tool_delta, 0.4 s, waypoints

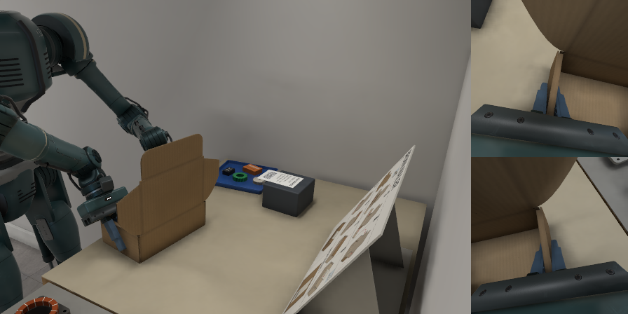R -240 530 783, 48 79 -37, -61 0 -79, 9. L -110 528 949, 49 79 -38, -61 0 -79, 11. Base. Camera 1408, 1 37 93, 100 -3 0

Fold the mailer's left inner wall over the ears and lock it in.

R497504505496500497525 L501496502504501504523 B500500500
